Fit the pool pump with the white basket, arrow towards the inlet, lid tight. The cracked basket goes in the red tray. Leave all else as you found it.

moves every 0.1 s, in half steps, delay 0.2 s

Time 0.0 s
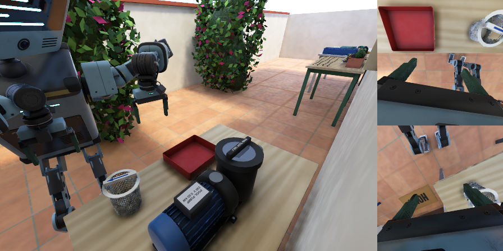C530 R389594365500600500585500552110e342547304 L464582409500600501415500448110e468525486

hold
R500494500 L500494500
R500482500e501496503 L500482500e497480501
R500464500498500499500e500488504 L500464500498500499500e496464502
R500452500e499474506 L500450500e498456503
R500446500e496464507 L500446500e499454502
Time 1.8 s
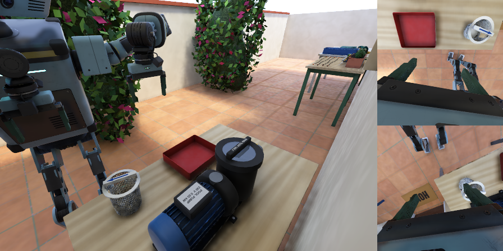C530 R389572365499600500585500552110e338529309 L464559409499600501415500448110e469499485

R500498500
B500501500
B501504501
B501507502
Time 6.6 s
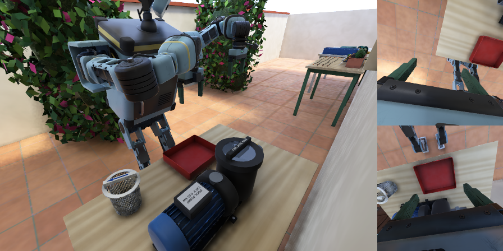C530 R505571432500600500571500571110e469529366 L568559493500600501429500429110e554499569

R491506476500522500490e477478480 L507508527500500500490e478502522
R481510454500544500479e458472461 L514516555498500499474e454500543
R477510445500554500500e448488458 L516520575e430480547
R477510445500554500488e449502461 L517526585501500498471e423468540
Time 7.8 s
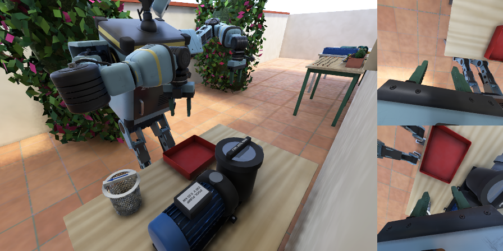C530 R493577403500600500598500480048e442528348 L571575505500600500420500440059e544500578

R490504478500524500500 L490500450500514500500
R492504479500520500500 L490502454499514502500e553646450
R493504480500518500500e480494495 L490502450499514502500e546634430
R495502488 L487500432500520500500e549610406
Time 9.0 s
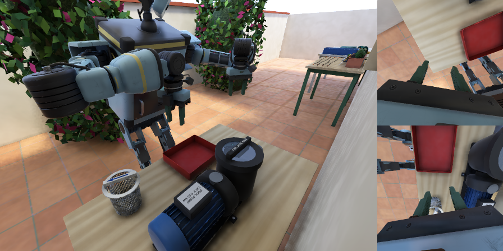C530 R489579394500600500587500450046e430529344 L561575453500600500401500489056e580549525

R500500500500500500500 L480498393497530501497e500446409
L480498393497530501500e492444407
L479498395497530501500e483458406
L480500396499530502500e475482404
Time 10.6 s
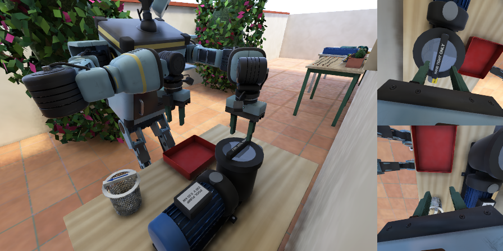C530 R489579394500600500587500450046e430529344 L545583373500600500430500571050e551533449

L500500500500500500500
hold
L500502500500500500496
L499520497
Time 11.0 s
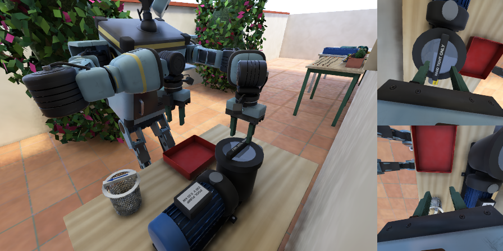C530 R489579394500600500587500450046e430529344 L545584372500600500430500572050e551534449

L500542496500500500496
L500552496
L499550497e498520499
L500532500e500510500
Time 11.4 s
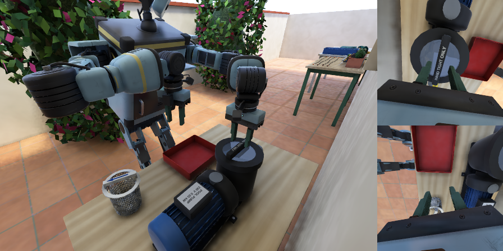C530 R489579394500600500587500450046e430529344 L545590372500600500430500572042e550536449

L502512501
hold
L499502502500500500460
L498500499500500500460
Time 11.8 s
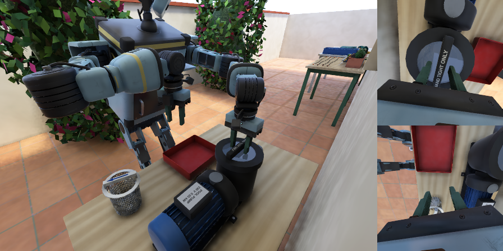C530 R489579394500600500587500450046e430529344 L545595372500600500430500572042e550539449

L500500500500500500460
L500500500500500500472
hold
hold
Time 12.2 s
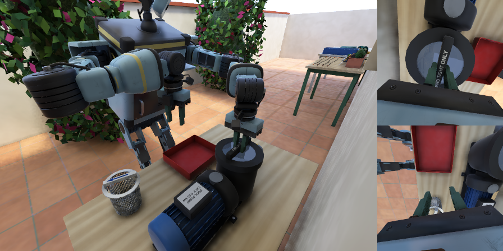C530 R489579394500600500587500450046e430529344 L545596372500600500430500572018e550539449

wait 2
L499498502500484500500
L499498502500464500500
L499498502500432500500
L499498502502406501500
L500498500502394501500e497500501
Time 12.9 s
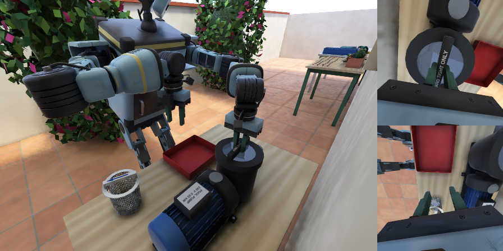C530 R489579393500600500587500450046e430529344 L545596372500600500423500563018e550539449

L500498500502394501500
L500498500501396503500
L502498501501396503500
L502498501501394503500e502500501
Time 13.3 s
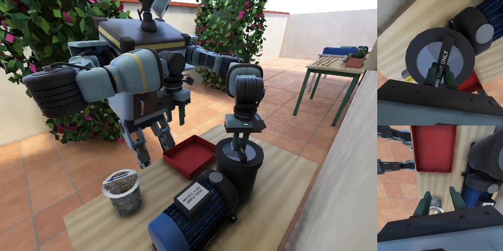C530 R489579394500600500587500450046e430529344 L545596372500600500400500494018e550540449

L502498501501394503500
L502498501501396503500
L502498501501394503500
L502498501501394503500e499502502
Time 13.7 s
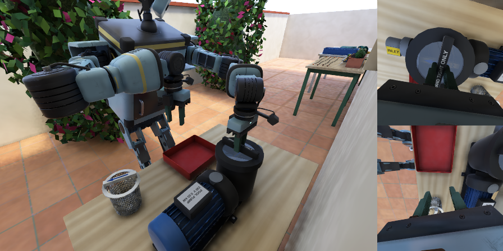C530 R489579394500600500587500450046e430529344 L545595372500600500434500425018e550541449

L501498503501396503500
L501500503501394503500
L501500503501394503500
L501500503501396503500e502502501
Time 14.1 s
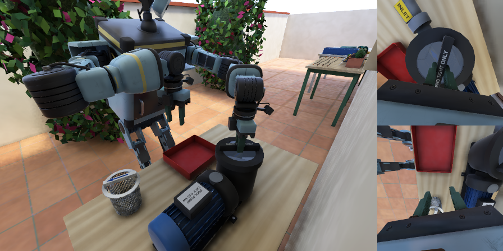C530 R489579394500600500587500450046e430529344 L545595371501600500508500400018e549542449

L501500503499404502523
L501500503499438502500
L501500503499478502500
hold
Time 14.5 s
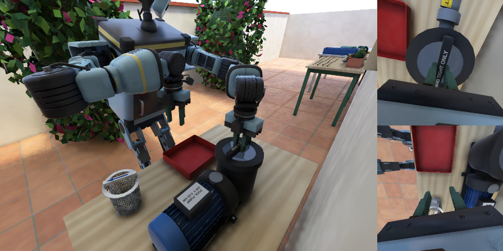C530 R489579393500600500587500450046e430529344 L545595371501600500569500428018e549543449

L500498500500508500515
L500484500500550500500
L500470500500596500505
L500464500500616500500
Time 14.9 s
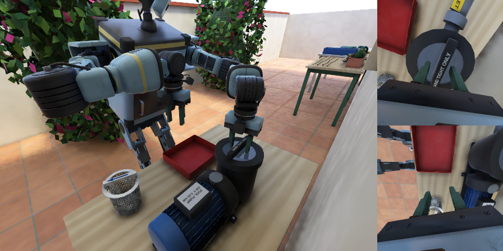C530 R489579394500600500587500450046e430529344 L545595372500600500580500440054e549543449

L498468499500618500500e501472498
L498478499500618500500e501476498
L500488500500616500500e502486501
L500498500500614500500e502494501
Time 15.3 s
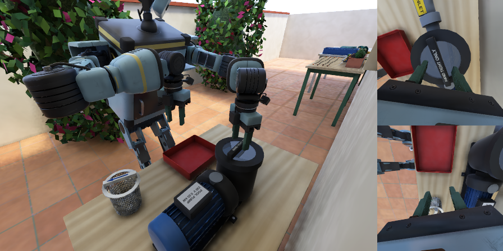C530 R489579394500600500587500450046e430529344 L545588372500600500514500401060e550539449

L501498498500614500500
L500502500500614500500
L500504500500614500500
L502514501500614500500e502500501
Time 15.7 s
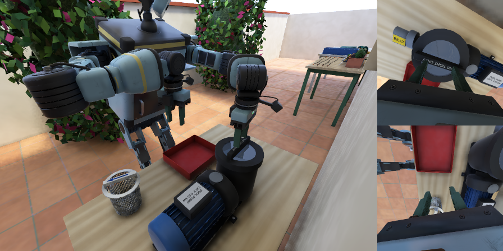C530 R489579394500600500587500450046e430529344 L545587372500600500434500425060e550536449

L500524500500614500496e501504503
L500530500498614499500e501510503
L500534500498612499500e500512500
L500528500500588500460
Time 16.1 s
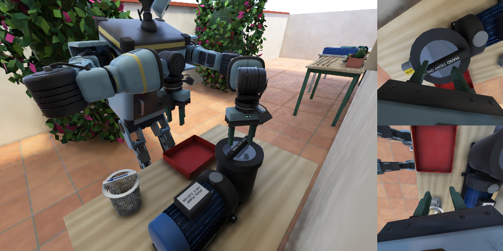C530 R489579394500600500587500450046e430529344 L545590372500600500400500501055e550537449

L500514500500544500460
L499500497500512500460
L500498500500500500473
hold
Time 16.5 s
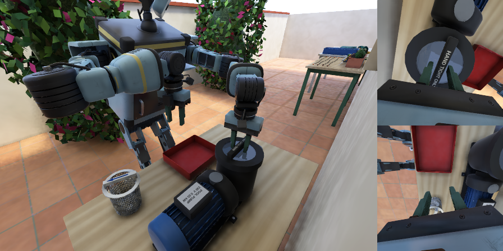C530 R489579394500600500587500450046e430529344 L545595372500600500419500559027e550539449

hold
L500500500500476500500
L500500500500434500500
L500498500500404500500
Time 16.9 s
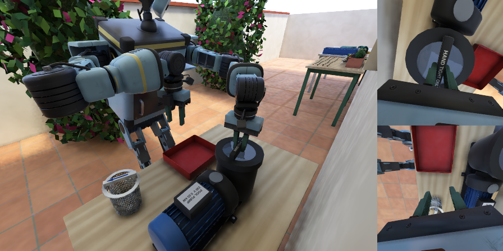C530 R489579394500600500587500450046e430529344 L545595372500600500419500559018e550539449

L499498502500396500500
L499498502500396500500e502500501
L502498501500396500500
L502500501499398502500
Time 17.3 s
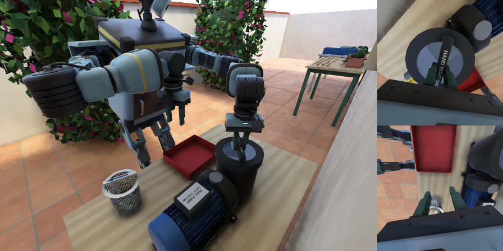C530 R489579394500600500587500450046e430529344 L545595372500600500400500501018e549540449

L502500501501398503500
L502500501501396503500e502500501
L502500501501396503500
L501500503501396503500
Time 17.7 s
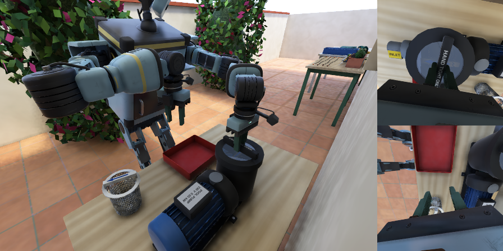C530 R489579394500600500587500450046e430529344 L545595371500600500428500430018e549541449

L501500503501396503500
L501500503501396503500
L501500503501394503500e502502501
L501500503501394503500
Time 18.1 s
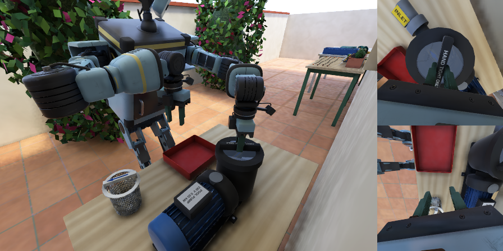C530 R489579393500600500587500450046e430529344 L545594371501600500498500400018e549542449

L501500503499396502500
L501500503499420502500
L501500503499462502500
L501500503499490502500
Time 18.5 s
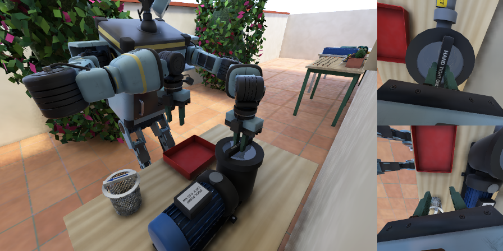C530 R489579393500600500587500450046e430529344 L545594371501600500570500428018e549543448

hold
hold
L500500500500500500500
hold
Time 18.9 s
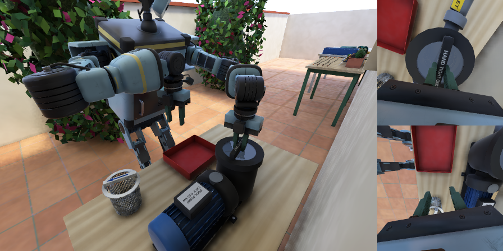C530 R489579393500600500587500450046e430529344 L545594371501600500581499442017e548543448

hold
hold
L501500503500502500523
hold
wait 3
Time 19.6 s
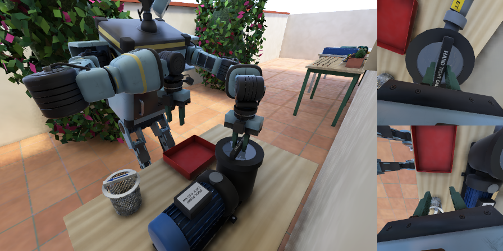C530 R489579394500600500587500450046e430529344 L545594372501600500581500442031e549543448

hold
L498494499499518502515e503488499
L500480500499564502500e508472502
L502468501500602500505e508468502
L502466501500616500500e504476500
